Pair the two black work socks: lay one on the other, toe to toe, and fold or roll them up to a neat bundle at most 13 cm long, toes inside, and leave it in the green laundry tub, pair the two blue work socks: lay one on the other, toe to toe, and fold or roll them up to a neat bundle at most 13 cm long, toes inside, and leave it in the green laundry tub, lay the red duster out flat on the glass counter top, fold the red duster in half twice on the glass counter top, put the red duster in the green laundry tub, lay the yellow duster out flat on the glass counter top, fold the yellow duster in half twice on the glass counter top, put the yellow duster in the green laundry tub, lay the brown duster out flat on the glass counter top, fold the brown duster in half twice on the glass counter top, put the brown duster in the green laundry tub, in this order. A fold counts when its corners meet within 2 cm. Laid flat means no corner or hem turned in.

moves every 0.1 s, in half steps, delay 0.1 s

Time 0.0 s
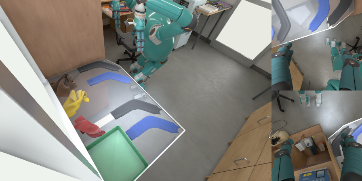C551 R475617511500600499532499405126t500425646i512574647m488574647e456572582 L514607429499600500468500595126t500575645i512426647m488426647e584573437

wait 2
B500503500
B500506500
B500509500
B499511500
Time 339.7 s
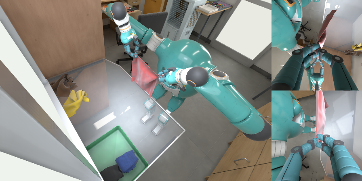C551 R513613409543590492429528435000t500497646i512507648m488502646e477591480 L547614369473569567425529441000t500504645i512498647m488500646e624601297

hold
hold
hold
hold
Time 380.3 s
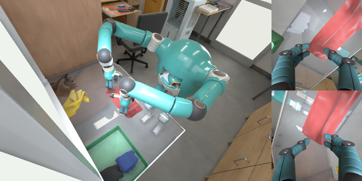C551 R485661387517598505473510404038t500472646i512527646m488527647e470603458 L503662348502599514511486598038t500528646i512473647m488473647e573610319

R533506496496464507500 L490506516496470496500
R533506493496464507500 L489506517496470496500
R533506493494464506500 L487506518494470497500
R533506493494464506500 L487506518494472497500
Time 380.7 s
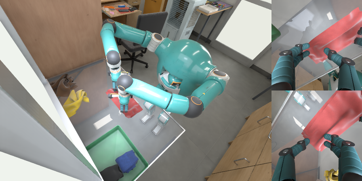C551 R492662386510599505499505400038t500472646i512527646m488527647e470603455 L501663352502599512489489599038t500528646i512473647m488473647e570609322

R530508493494466506500e503492486 L489506517496472496500
R528508489496466507500e501494484 L489508517496472496500
R528508489496468507500 L489508517496472496500
R527508487494468506500 L489508520497474497500
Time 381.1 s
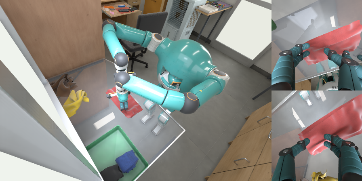C551 R497663385504600504522503402038t500472646i512527646m488527647e471602453 L499664355503600509470492595038t500528646i512473647m488473647e568609325

R524508487494470506500 L487506518496474499500
R524508487494470506500 L489506517494476497500
R523508486494472506500 L490506516496478496500
R520508486496476504500 L492506517497480497500
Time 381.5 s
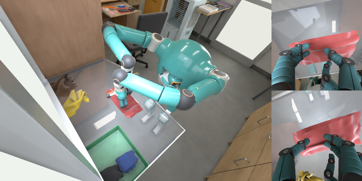C551 R503665382499600500544500410038t500472646i512527646m488527647e471603448 L496666359504600506452496588038t500528646i512473647m488473647e565609330

R517508486497478506500 L490508516497482497500
R516506487499480504500 L492506514497482497500
R511506486497482503500 L493506513499484499500
R508506486497486503500 L493504513499488499500
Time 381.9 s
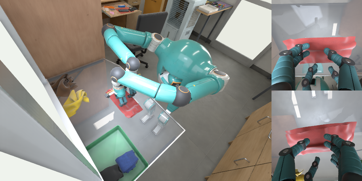C551 R507667379495600497559501419038t500472646i512527646m488527647e471604444 L494667362505600505440499580038t500528646i512473647m488473647e562609334

R506504491499492501500 L496504507
hold
R500500500
hold
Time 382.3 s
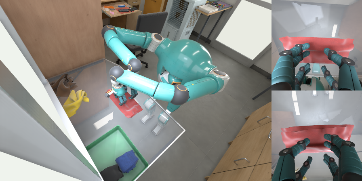C551 R508668377495600496564500423038t500472646i512527646m488527647e472605442 L493668364506600505436500577038t500528646i512473647m488473647e561610336

R500502500 L500502500
R500514500500498500500 L500514500500498500500
R501528499500496500500 L501526499500496500500
R501534499500496500500e499512496 L501534499
R501532499e500508494 L501532499500498500500
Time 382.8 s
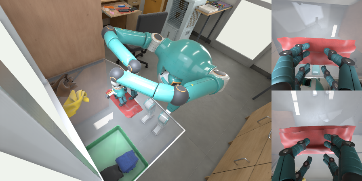C551 R508671377495600496565500424038t500472646i512527646m488527647e471607442 L493671364506600505435500576038t500528646i512473647m488473647e561611335

R501522499500498500500 L501524501500498500500
R500514500 L500514500
R499508501 L500508500
R501510501 L500508500
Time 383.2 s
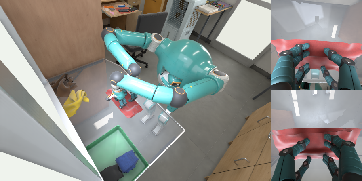C551 R508676376495600496566500425038t500472646i512527646m488527647e471608441 L494676363506600505434500575038t500528646i512473647m488473647e561614335

R500510500 L500510500
R500508500 L500508500
L500506500
Ri500501501 Li500499500
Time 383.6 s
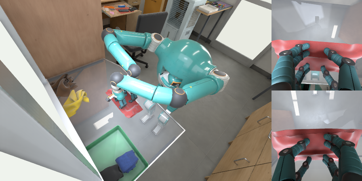C551 R508677376495600495566500425037t500472646i512526646m488527647e471609441 L494677363505600504434500575038t500528646i512474647m488473647e560614335

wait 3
Rt500506500i500497501m500495500 Lt500495500i500504501m500505500
Ri500496501
Rt500506500m500495500 Lt500495500i500504500m500505500
Rt500506500i500496501m500495500 Lt500495500i500505500m500505500
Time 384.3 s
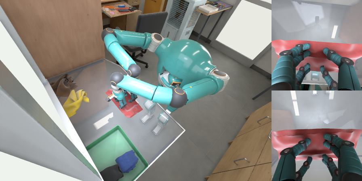C551 R508677376495600495566500425031t500476646i512524646m488524647e471609441 L494677363506600504434501575032t500525646i512476646m488476647e560615335

Rt500506500i500496501m500495500 Lt500495500m500505500
Rt500506499i500496500m500495500 Lt500495500i500504501m500505500
Rt500506499i500495500m500495500 Lt500495500i500503501m500505500
Rt500506500m500495500 Lt500495500i500503501m500505500
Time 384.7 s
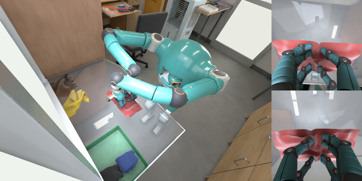C551 R508677376495600495566500425019t500483646i512520646m488518647e471609441 L494678363506600504434500575021t500519646i512481646m488482647e560615335

Ri500496500m500495500 Lt500495500i500504501m500505500
Rt500505500i500496501m500495500 Lt500495500i500504501m500505500
Rt500505500m500495500 Lt500495500i500504501m500505500
Rt500505500i500496501m500495500 Lt500495500i500504501m500505500
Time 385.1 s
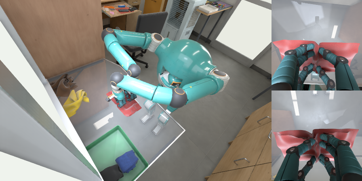C551 R508677376495600495566500425009t500489646i512516646m488513647e471609441 L494678363505600504434500575009t500513646i512486646m488487647e560615335

Rt500505500i500495500m500495500 Lt500495500i500504500m500506500
Rt500506500i500495500m500494500 Lt500494500i500505500m500506500
Rt500506500i500495500m500494500 Lt500498499i500505500m500507499
Rt500502499i500499500m500492499 Li500501500m500508499
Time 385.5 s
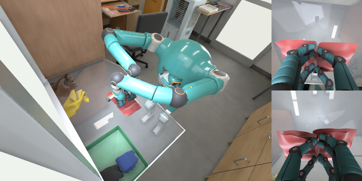C551 R508677376495600495566500425001t500493646i512512647m488509648e471609441 L494677364505600504434500575003t500510647i512489647m488491648e560614335

Rt500504498i500498499m500495498 Lt500491496i500506498m500508497
Rt500514493i500490496m500488494 Lt500481491i500512494m500513493
Rt500523488i500484493m500482491 Lt500473486i500518491m500519489
Rt500528484i500480491m500478488 Lt500473485i500519491m500520489
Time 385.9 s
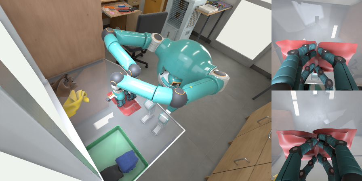C551 R508677376495600495566500425000t500493647i512511647m488508648e471609441 L494677364505600505434500575000t500509646i512490647m488493647e560614335

hold
Rm500478489 Lt500475486
hold
hold
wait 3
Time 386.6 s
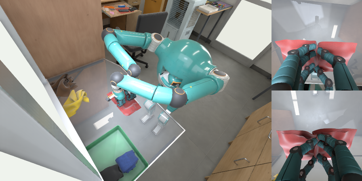C551 R508677377494600495566500425000t500494646i512511646m488508648e471609441 L494677364506600505434500575000t500509646i512491646m488493647e560615335

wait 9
R501492501 L500490497
R501476501 L500476497
R501466501t500525485 L501468499
R503466503 L503464500
R504466501 L501464501
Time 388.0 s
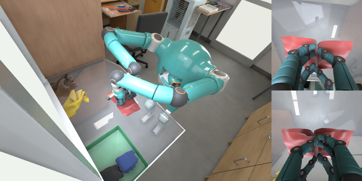C551 R508673377495600496566500425000t500496646i512509646m488508648e471607441 L494673364506600505434500575000t500509646i512491646m488493647e561612335

R503468503 L500466500
R501480501 L500478500
hold
hold
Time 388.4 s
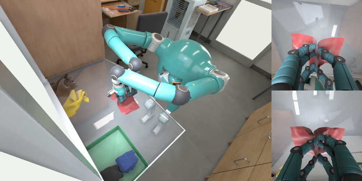C551 R509666377495600495566500425000t500496646i512509646m488508648e472604442 L494667364506600505434500575000t500509646i512491646m488493647e561609335

hold
R503480503500498500500 L503480500500498500500
R504460507500496500500 L506460500500494500500
R504450507500494500500 L507450501499492501500
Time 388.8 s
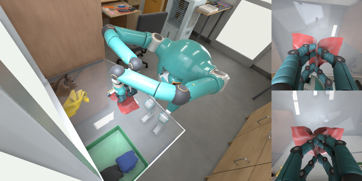C551 R509663377495600495567500426000t500496646i512509646m488508648e472602443 L495664364505600505433500574000t500509646i512491646m488493647e562607335

R504452507500492500500e507472507 L506450503500494500500
R504454507500490500500 L508454503500492500500
R504458510501488499500 L511458503501488499500
R509466514503482497500 L517466506501482496500
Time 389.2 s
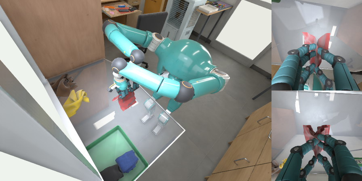C551 R510654379495600495571500429000t500496646i512509646m488508648e473598444 L496655365505600505430500571000t500509646i512491646m488493647e563602335

R510474518503476497500 L521474507501476496500
R510480521504472496500 L525482508501470496500e516478487
R511484523504470496500 L528486508503468494500
R511486523503468494500 L533488510503466494500
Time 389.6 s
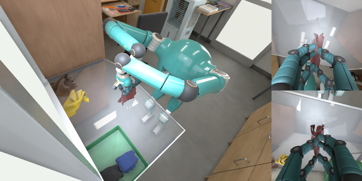C551 R512648383498600496583499444000t500497646i512509646m488508648e473596448 L501649367506600507417501556000t500508646i512491646m488493647e566597332

R510486521503468494500 L533488510503466494500
R509486523503468494500 L531488511503466494500
R509484523503468494500e500494517 L533486513501468493500
R510484521503468494500 L533486513501468493500
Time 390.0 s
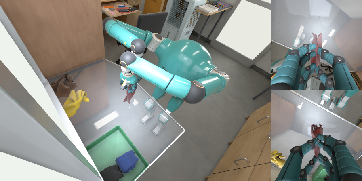C551 R514645387502600498593497463000t500497646i512509646m488508648e473597450 L507647369507599511407503537000t500509646i512491646m488493647e569595329

R511486520501468493500 L534488514501466493500
R510488518501468493500 L534490514501466493500
R509488520501468493500 L534490517500468492500
R511492520503468492500 L535492518501468490500
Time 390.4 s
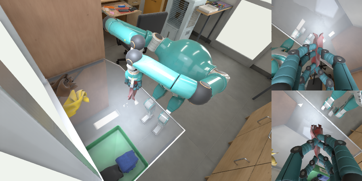C551 R516642391507600500599493487000t500497646i512509646m488507648e472596453 L514644372509599514401507513000t500509646i512491646m488493647e573592326

R513496521503468492500 L538496518503466489500
R514498520503468489500 L540500520503466489500
R514498520503468489500 L540500523501468487500
R514498520503468489500e497504508 L540500523501468487500
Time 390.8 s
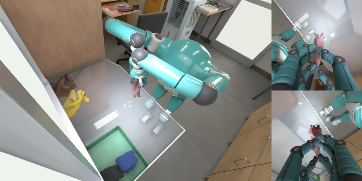C551 R519641396513599504599486511000t500497646i512509646m488507648e472598455 L522643377512598518401514490000t500509646i512491646m488493647e576590324

R514500520501468487500 L538498524501468487500
R514502517500470489500 L538498524500468486500
R514502517500470489500 L538498524500468486500
R516502518501468487500 L540498525499468487500
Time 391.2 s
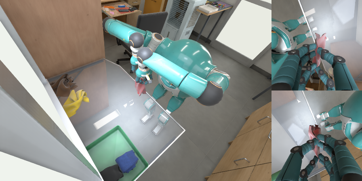C551 R523640400520598508592478533000t500497645i512509646m488507648e471600456 L529642382515596522408522467000t500508646i512491646m488493647e579587323

R516502518500468486500 L540498525497468486500
R518504518500472486500 L538500527499470484500
R520506520501478487500 L538502527501476484500
R524512521503484489500 L538508527503482486500
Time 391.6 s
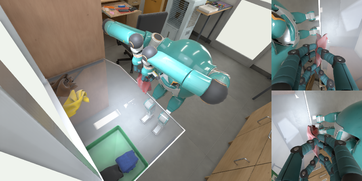C551 R526641404527595513579470553000t500497645i512509646m488507648e470603456 L537642388519595525420530447000t500508646i512492646m488493647e581584323

R527516524506490489500e499508504 L538512527504488487500
R527522524507496490500e499506507 L535520524507496487500
R524526524507500493500 L530526521507500490500e496512496
R518534518506500494500 L524536515504500493500
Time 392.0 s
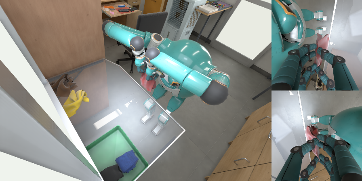C551 R532644409534592519572462559000t500497645i512509646m488507648e470605457 L545644394525592530429538441000t500508646i512492646m488493647e581585322

R511544511504500496500 L516544510503500494500
R501548501 L504548501
R491544494 L496544493501500499500
R482536487 L486536486
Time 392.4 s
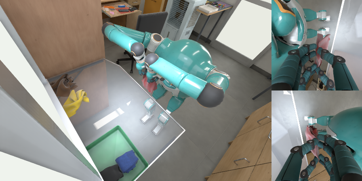C551 R535652411537591522570458558000t500497645i512509646m488507648e469609457 L547653396528590532430542442000t500508646i512492646m488493647e579589321

R473530479 L477528477
R465522470 L467522470
R457516466 L463518466
R456514465 L460516466
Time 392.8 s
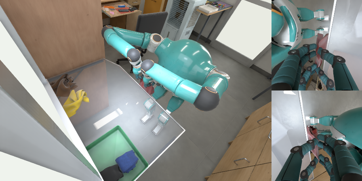C551 R530659407537590522570458558000t500497645i512509646m488507648e468613456 L542659392528590533430542443000t500508646i512492646m488493647e578594320

R457516466 L460514466
R457516466e500504489 L460514466
R457516466 L460516466
R459516465 L460518463
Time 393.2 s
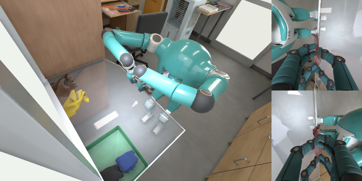C551 R521662400537590522570458557000t500497645i512509646m488507648e468616454 L534662385528590533430543443000t500508646i512492646m488493647e576598320

R459520465 L459520465
R459520468 L460520466499500501500
R459520468 L460520466
R459520468497500503500 L462520468
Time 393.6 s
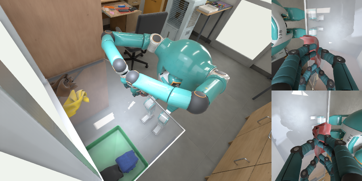C551 R512666392537590522570458557000t500497645i512509646m488507648e468619450 L525666377528590532430542442000t500508646i512492646m488493647e573602321

R460522466 L462520468499500501500
R462520468 L462520468
R465518470500500503500e504502476 L463518469499500501500
R466514475 L467514473
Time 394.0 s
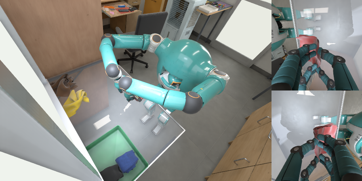C551 R503670384536591521570459558000t500497645i512509646m488507648e469622444 L516671369527591532430542442000t500508646i512492646m488493647e569608325

R470510476 L470512476
R473510479 L473512479499500501500
R476510479499500501500 L474508480
R477508480 L477506480
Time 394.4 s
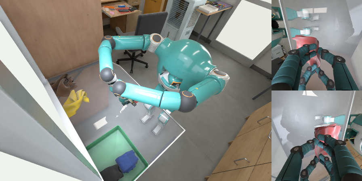C551 R497672380535591521571459558000t500497645i512509646m488507648e470622441 L510673365527591532430541442000t500508646i512492646m488493647e566610327

R476506482499500501500 L476508479499500501500
R474506480 L474508480
R474508480 L476508482
R477508480499500501500 L477508480
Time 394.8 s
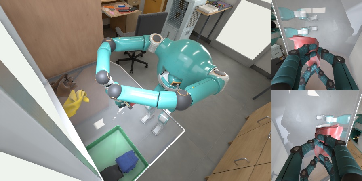C551 R491674375535592520571460558000t500497645i512509646m488507648e471624437 L504675360526591531429540442000t500508646i512492646m488493647e562613333

R479508482 L479506482499500501500
R486504489 L486504489
L496502496
hold
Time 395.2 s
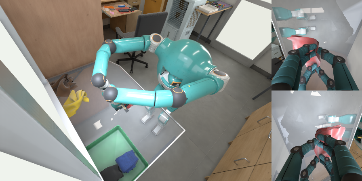C551 R487675372535592520571461558000t500497645i512509646m488507648e472624434 L501676357526592531429540442000t500508646i512492646m488493647e560615336

hold
hold
hold
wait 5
R507482507499500504500 L507480507497500503500
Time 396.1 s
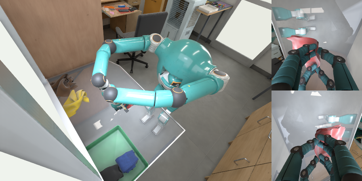C551 R487675372534592520571461558000t500497645i512509646m488507648e472624434 L501676357526592530429539442000t500508646i512492646m488493647e560615336

R517462514496500507500e493472524 L517462514496500507500
R524450518493500507500 L524452518494500509500
R526452520493500507500 L526452520493500507500e528450474
R526454523493500507500 L527452521493500507500e528446477
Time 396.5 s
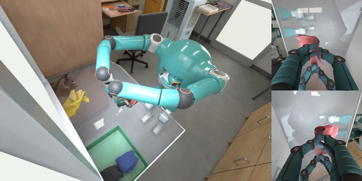C551 R491668375530594516573467560000t500497645i512509646m488507648e470620438 L504668360521594527427534440000t500508646i512492646m488493647e564609330

R528454525494500509500 L530454524494500509500e531450480
R533456527494500509500 L534456525494500509500
R533450527492500509500 L535452527493500507500
R533456530492500509500 L534454528493500507500
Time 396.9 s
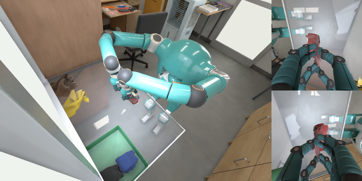C551 R498658380524597511575475561000t500497645i512509646m488507648e470614445 L510658365515596522425525439000t500508646i512492646m488493647e571598326

R533460530494500509500 L534458528492500509500
R534464528494500509500 L535464527494500509500
R535468530493500507500e501474521 L537470528496500507500
R535474530494500506500e504474521 L537476528494500506500
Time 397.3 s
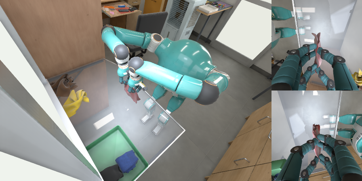C551 R505649386517598505577484562000t500497645i512509646m488507648e469609450 L518650371508598517424517437000t500508646i512492646m488493647e577588324

R535478530494500506500 L535476530493500507500
R535480530496500507500 L537480528494500506500
R535478530496500507500 L537476528494500506500
R537478531494500506500 L537478528494500506500
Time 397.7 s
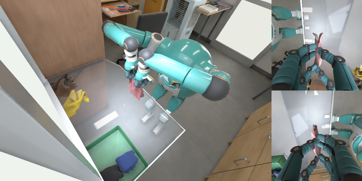C551 R512644392511599501577491563000t500497645i512509646m488507648e470604455 L525645378503599512423510437000t500508646i512492646m488493647e581581324

R533480530494500506500 L535480527494500506500
R518488518 L523488517
R507496507 L507496504
L499500499500500500500
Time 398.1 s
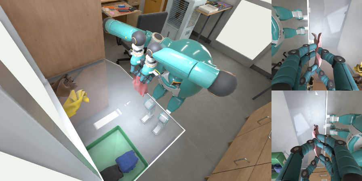C551 R518641397508600497578496563000t500497645i512509646m488507648e471601457 L531641382500600509423505436000t500508646i512492646m488493647e585576325

hold
hold
hold
L500500497
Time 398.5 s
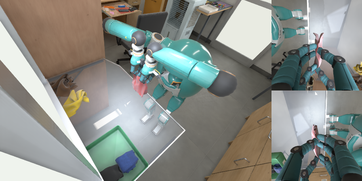C551 R518641397508600498578495563000t500497645i512509646m488507648e471600457 L531641382499600509423505436000t500508646i512492646m488493647e585576325

hold
hold
hold
hold
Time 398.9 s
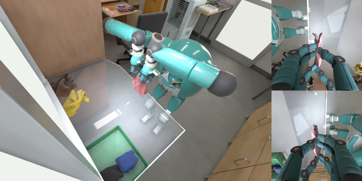C551 R518641397508600498578495563000t500497645i512509646m488507648e471600457 L531641382499600509423505436000t500508646i512492646m488493647e585576325

hold
hold
hold
hold
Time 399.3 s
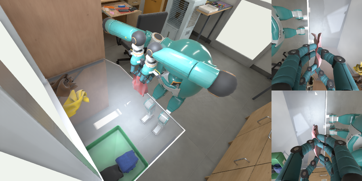C551 R518641397508600498578495563000t500497645i512509646m488507648e471600457 L531641382499600509423505436000t500508646i512492646m488493647e585576325

hold
hold
hold
hold
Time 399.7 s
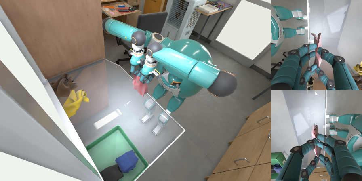C551 R518641397508600498578495563000t500497645i512509646m488507648e471600457 L531641382499600509423505436000t500508646i512492646m488493647e585576325

hold
hold
hold
hold
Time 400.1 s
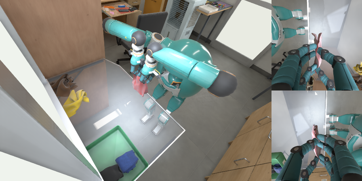C551 R518641397508600498578495563000t500497645i512509646m488507648e471600457 L531641382499600509423505436000t500508646i512492646m488493647e585576325

hold
hold
hold
hold
hold
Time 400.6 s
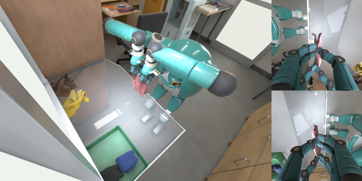C551 R518641397508600498578495563000t500497645i512509646m488507648e471600457 L531641382499600509423505436000t500508646i512492646m488493647e585576325

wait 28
R497506500494500494500
R497512500487500490500
R497516500484498487500
R497518500484498487500
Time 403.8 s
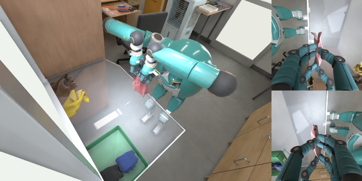C551 R518642397513599492577495563000t500497645i512509646m488507648e470602461 L531641382499600509423505436000t500508646i512492646m488493647e585576325

R499518499484500487500
R500516500484500487500
R499510501491500492500
hold
